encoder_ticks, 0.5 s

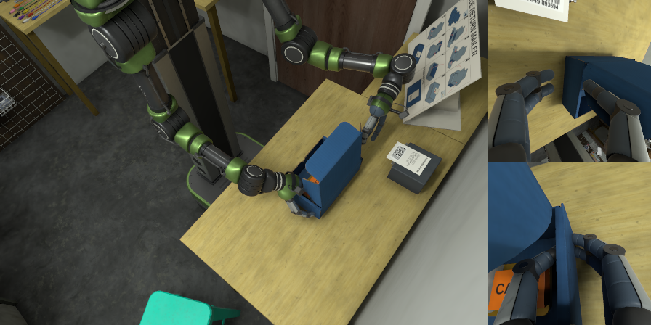R joints -1 -8 96 58 -51 54, 577 -133 846, 75 4 -66, -4 -99 -10, 3, tips 0 -10 144, 12 9 146, -12 12 145. L joints 13 21 76 74 -102 90, 593 157 928, 7 -55 -83, -2 -84 55, 42, tips 0 29 145, 12 -30 147, -12 -30 146. Torso joints 669. Base. Camera 798 -505 1913, -42 30 -86, 75 64 -14
2034,1959,3140,2703,1466,2667,3,0,-10,144,12,9,146,-12,12,145,2196,2283,2914,2892,886,3069,42,0,29,145,12,-30,147,-12,-30,146,669,0,0,2048

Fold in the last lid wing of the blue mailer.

2030,1951,3105,2758,1507,2583,0,0,17,126,12,-15,132,-12,-12,133,2085,2037,3226,2820,1249,3002,48,0,35,146,12,-30,147,-12,-29,146,667,0,0,2048
